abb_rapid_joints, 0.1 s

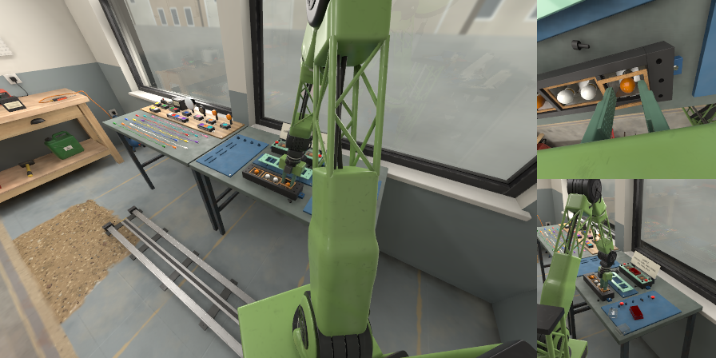R joints 13 27 132 17 23 20, 605 -92 868, 0 12 -99, -75 -66 -8, 36. Torso joints 546. Base. Head -16 42. Camera 20 172 1474, 71 -20 -67, -28 -96 0
MoveAbsJ [12.5,26.7,132.4,17.1,23.5,19.8], vmax, fine, tool0;
g_MoveTo 35.9;
Set_torso [545.8];
Set_base [0.0,0.0,0.0];
Set_head [-16.0,42.1];

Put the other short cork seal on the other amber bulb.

MoveAbsJ [12.4,27.1,132.6,16.4,22.7,20.5], vmax, fine, tool0;
g_MoveTo 38.2;
